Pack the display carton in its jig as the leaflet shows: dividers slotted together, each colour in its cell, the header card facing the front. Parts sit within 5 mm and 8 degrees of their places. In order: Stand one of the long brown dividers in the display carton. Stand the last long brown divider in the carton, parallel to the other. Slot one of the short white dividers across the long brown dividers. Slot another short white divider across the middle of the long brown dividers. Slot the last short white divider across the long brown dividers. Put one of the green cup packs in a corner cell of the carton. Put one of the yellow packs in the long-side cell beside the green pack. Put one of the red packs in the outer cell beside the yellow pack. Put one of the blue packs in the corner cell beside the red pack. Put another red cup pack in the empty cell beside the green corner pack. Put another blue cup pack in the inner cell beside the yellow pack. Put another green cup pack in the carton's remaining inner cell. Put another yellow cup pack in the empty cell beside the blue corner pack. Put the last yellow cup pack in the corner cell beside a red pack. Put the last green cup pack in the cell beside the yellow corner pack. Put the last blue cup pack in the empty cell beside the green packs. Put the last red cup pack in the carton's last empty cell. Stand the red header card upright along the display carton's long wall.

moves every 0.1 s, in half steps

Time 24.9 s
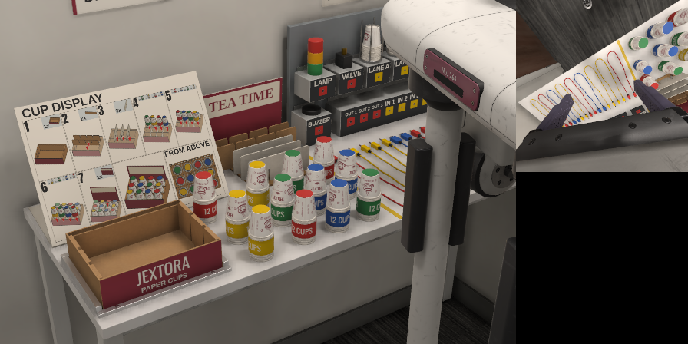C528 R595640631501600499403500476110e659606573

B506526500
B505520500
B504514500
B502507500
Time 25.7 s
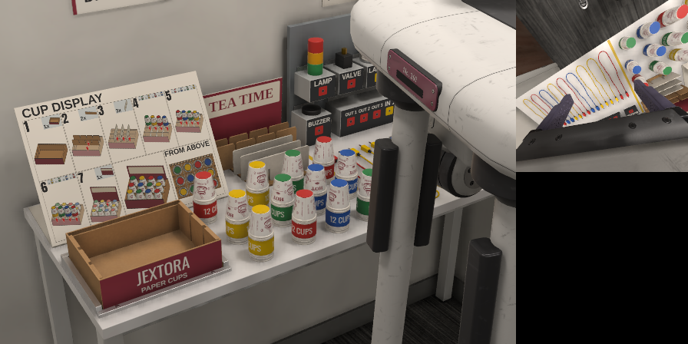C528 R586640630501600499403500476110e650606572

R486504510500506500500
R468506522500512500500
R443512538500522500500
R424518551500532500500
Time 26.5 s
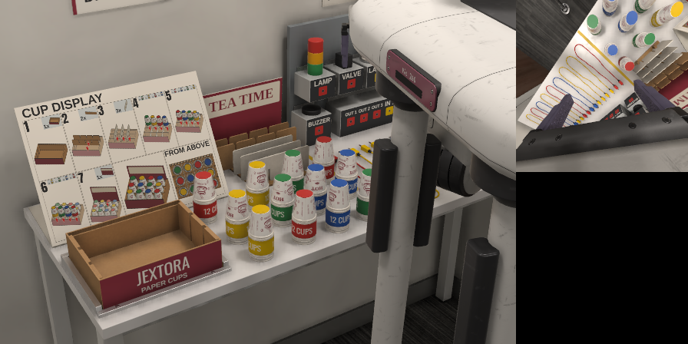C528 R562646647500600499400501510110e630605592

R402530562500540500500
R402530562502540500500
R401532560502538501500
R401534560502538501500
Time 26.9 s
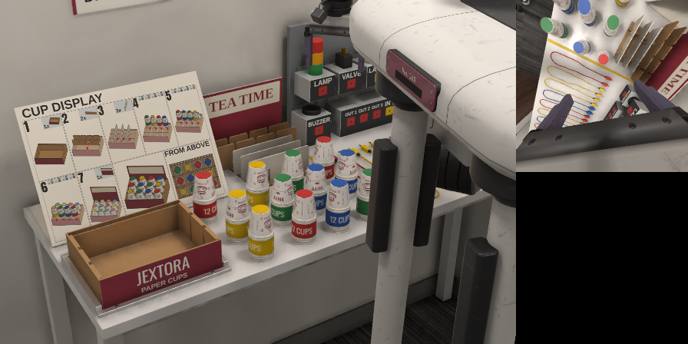C528 R545651658500600499406501534110e611608604

R403536558500538500500
R400540557500538500500
R402544554502536501500
R403548552502536501500
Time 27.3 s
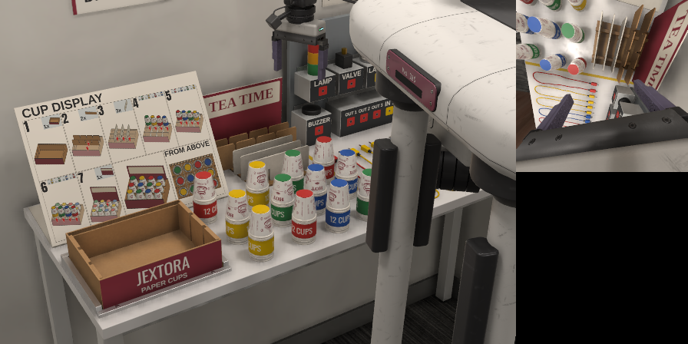C528 R523659671500600499420501559110e589613612

R404556547502534500500
R407564541502532500500
R414578527502528500500
R425588514502524500500
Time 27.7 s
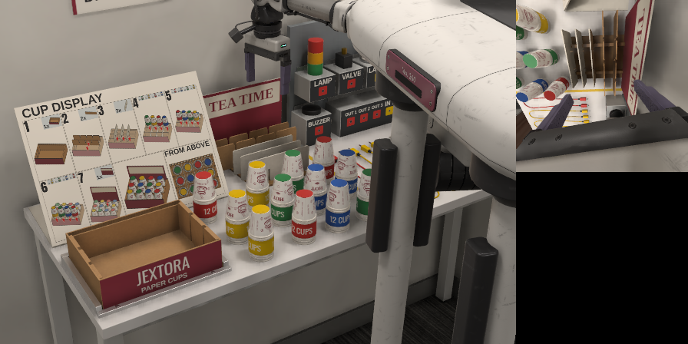C528 R505671679500600499435501576110e565622613

R440596498502522500500
R456614480498520499460
R466628469489514496460
R486578483493510496460
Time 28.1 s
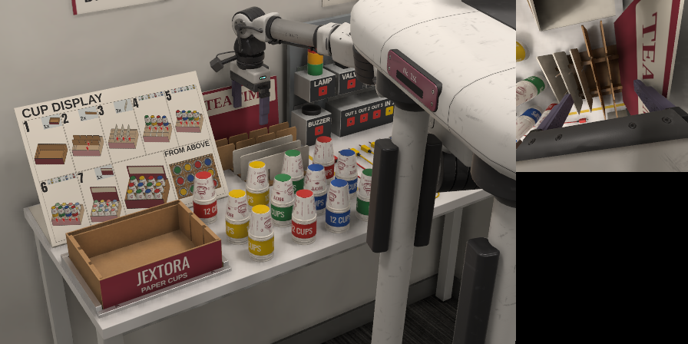C528 R495690678500600501447499585109e560631614

R499520486
R501504494500502500460
R499504502498500500460
R500502502498500500460
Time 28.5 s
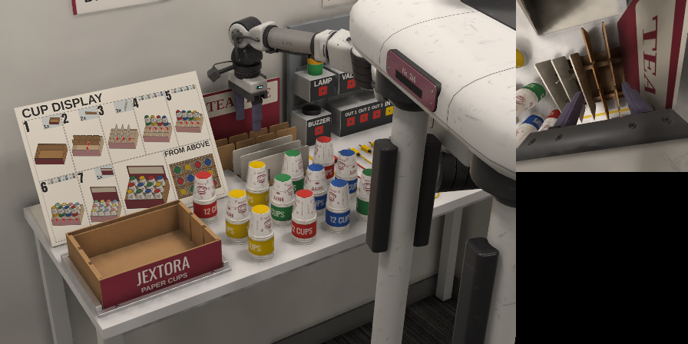C528 R495693677500600500449500586070e559633614

R500498500500500500460
R502498500502500500466
R500500500
hold
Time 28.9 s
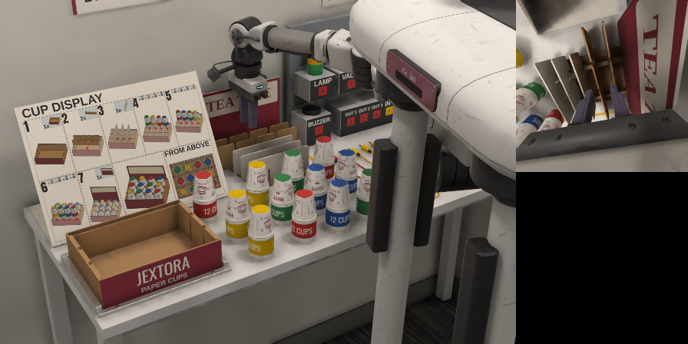C528 R495693677501600500449500586030e559633614

hold
hold
R504506499503500503500
R510512498508500506500
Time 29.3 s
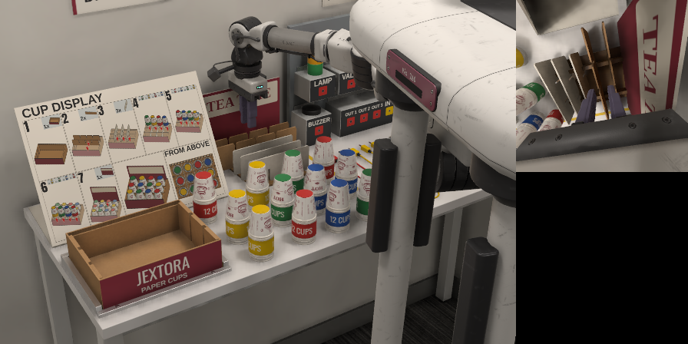C528 R495693677500600501449499586022e560632614

R518522498515500511500
R519528495520500514500
R518540496517500512500
R510546500513500509500
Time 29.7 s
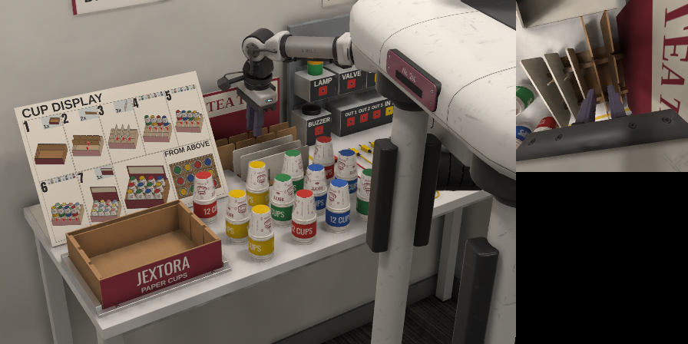C528 R499699676493599513449485585022e576632616

R503546503
R499538504
R499522502
R500508502
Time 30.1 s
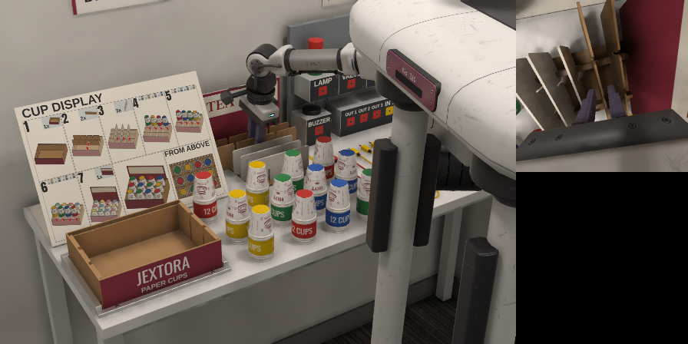C528 R499707677491598515450482585022e577635617

hold
R500500500500500502495
R500500500
hold
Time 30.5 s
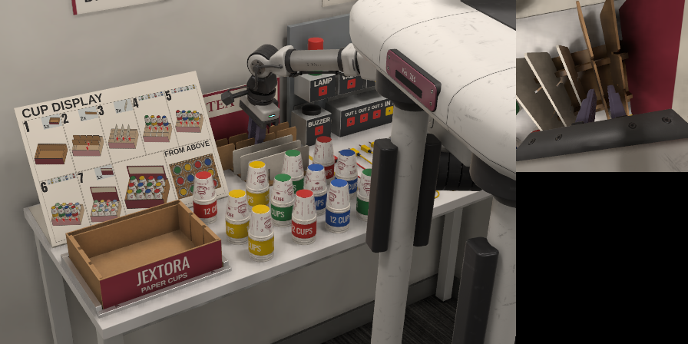C528 R499707677490598515450482585022e578636617

R500500500500500500495
R500500500500500500495
R500500500500500500495
R500500500500500500497
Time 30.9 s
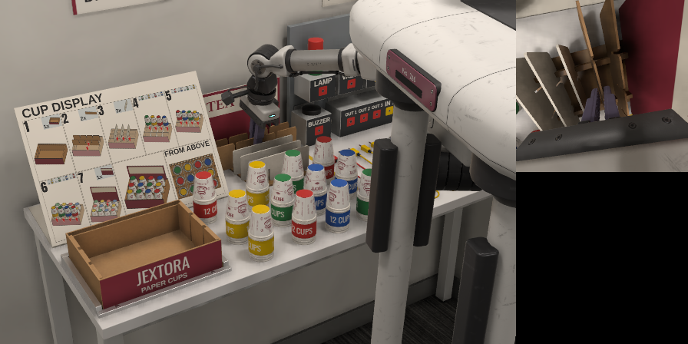C528 R499707677490598515450482585009e578636617

R500500500500500498497
hold
R498500500500500500497
hold
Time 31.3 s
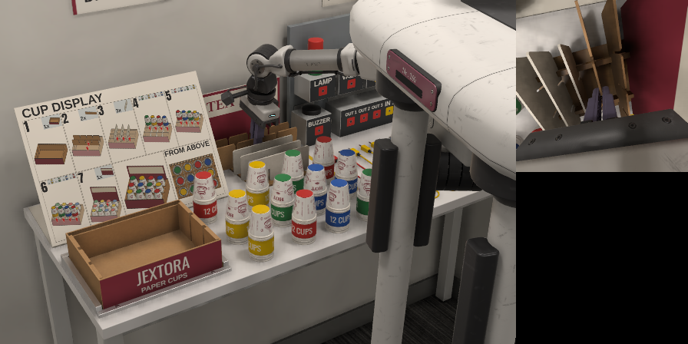C528 R499707676491599514450483585004e577636617

hold
hold
hold
R499490502502500501504
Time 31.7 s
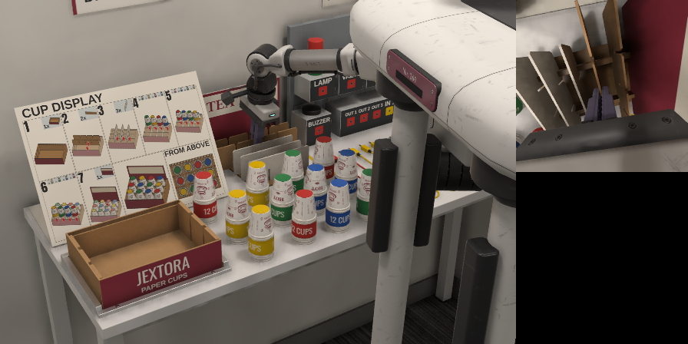C528 R499707676492599513450484585004e577636617

R498480500500500500500
R500474498498500499500
R501470496498500499500
R503472495502500501500
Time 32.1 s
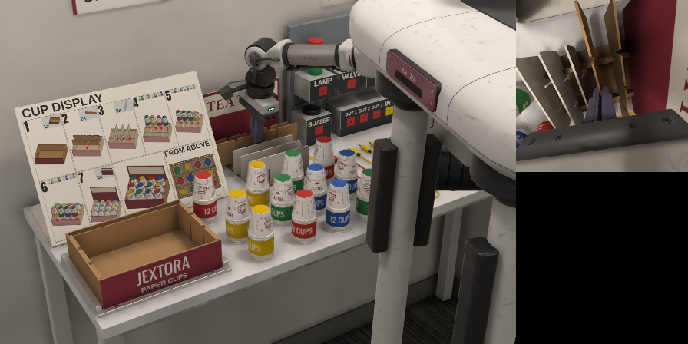C528 R500702675493599511449487585003e576634617

R503490497505500503500
R505492495505500503500
R506482492505500503500
R505472495502500501500
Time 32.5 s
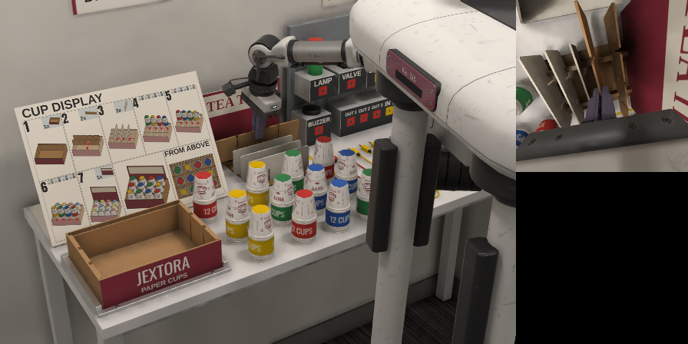C528 R500700675491599514450483585003e580632616

R505466497498500499500
R506446499493500496500
R509424496488500493500
R513402485486500491500
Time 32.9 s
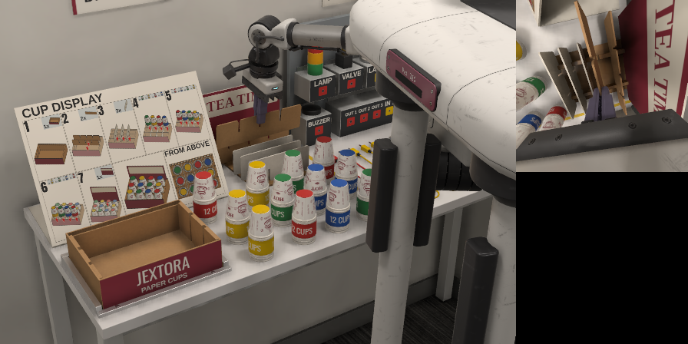C528 R502688674494599509449489586003e579627616

R515396470486500491500
R518400446487500491500
R521412425490500492500
R521436405493500496500e549442482
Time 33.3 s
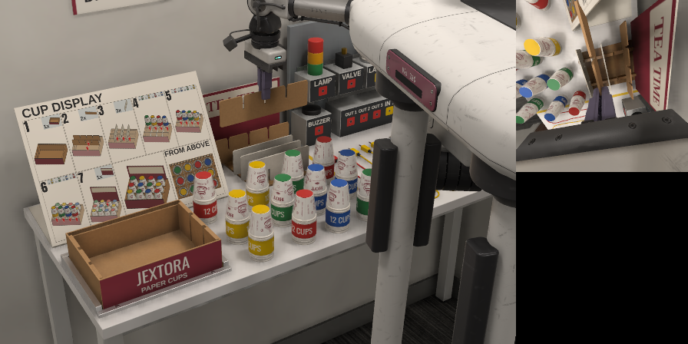C528 R505668662499600502449498586003e581616613

R516458393e556464487
R497480385e542490494
R475494387
R453506390
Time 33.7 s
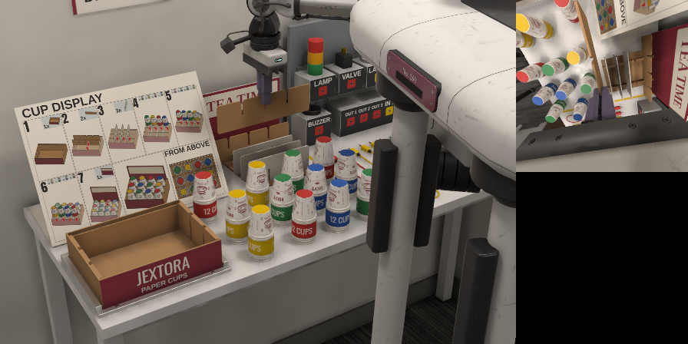C528 R503665640500600501449499586003e589611611

R442512395
R435516398498500500500e454512507
R430518404e445528511
R425522409e434528509
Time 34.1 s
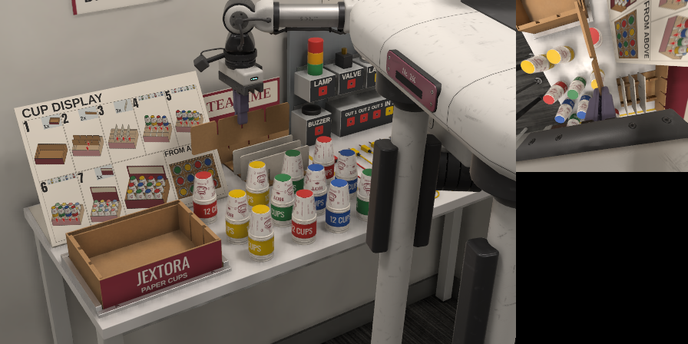C528 R492667622500600500449500586003e581613612

R421522412e426514501
R420524414498502500500e421506494
R420526414
R419526417
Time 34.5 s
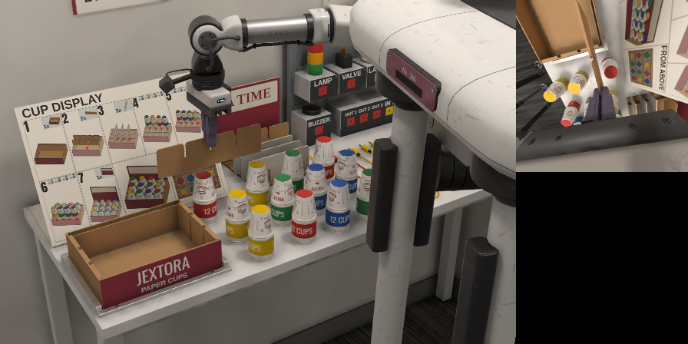C528 R475672605500600500450500587003e565615611

R417526419
R416526421
R416528421
R414528422
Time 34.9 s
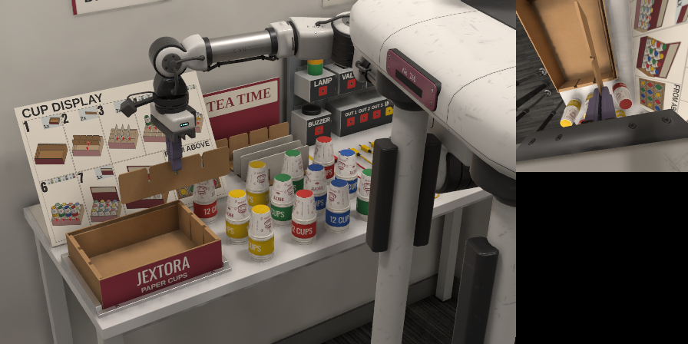C528 R456678588500600500450500587003e547618607

R416528421
R418526423500500500500
R426524429
R441518444
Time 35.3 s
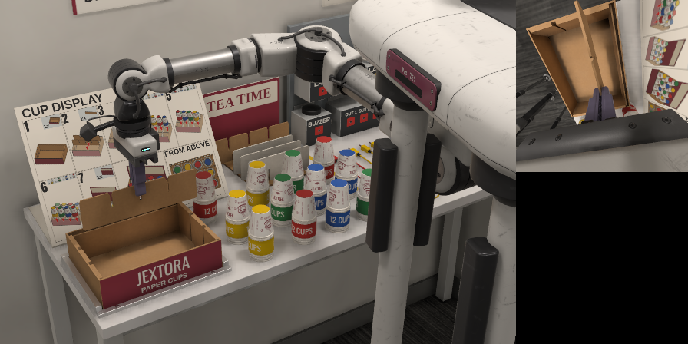C528 R442683574500600499450501587003e528621597

R460512462
R481506480
R492502494
R500500500
hold
